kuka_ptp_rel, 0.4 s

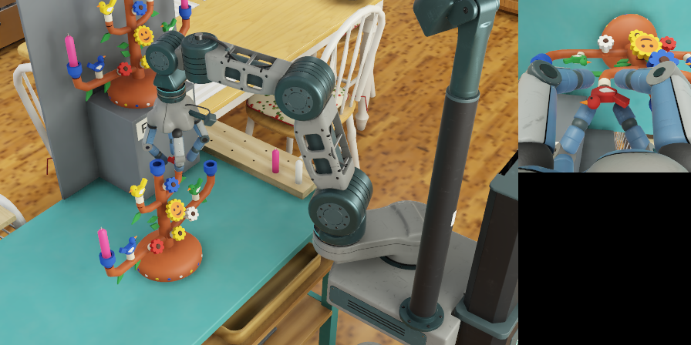R joints -50 34 11 82 3 86 -37, 529 231 1096, 2 0 -100, 63 78 1, 39, tips 0 -29 157, 29 0 157, 0 29 157, -28 0 157. Torso joints 575. Base. Camera -417 1143 2072, 49 -62 -62, -79 -61 -1

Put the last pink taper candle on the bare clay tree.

PTP_REL {A1 1.10, A2 -1.70, A3 0.11, A4 -3.86, A5 1.55, A6 3.74, A7 -1.20}
GRIP(41.7)
